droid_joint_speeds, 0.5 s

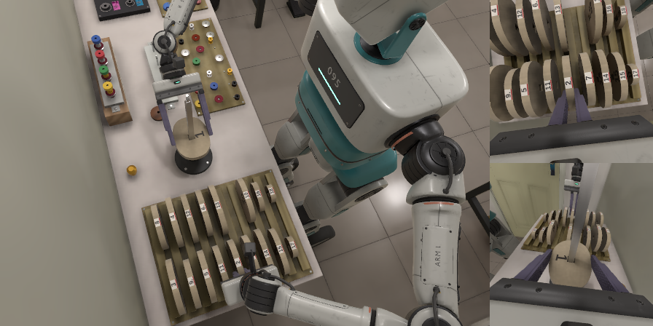R joints 88 62 -118 101 -23 39 -98, 431 -132 124, 5 85 -53, 100 -6 0, 96. L joints 84 61 -105 100 -83 62 121, 441 266 54, -1 -27 -96, -100 7 -1, 15. Torso joints 364. Base. Camera 553 338 1057, -23 -33 -92, -92 39 8

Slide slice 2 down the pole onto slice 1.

[-0.48, -0.20, 0.13, -0.35, 0.18, -0.03, -0.44, 0.29, 0.00, 0.00, 0.00, 0.00, 0.00, 0.00, 0.00, 0.92, -0.001, 0.000, 0.000, 0.000]
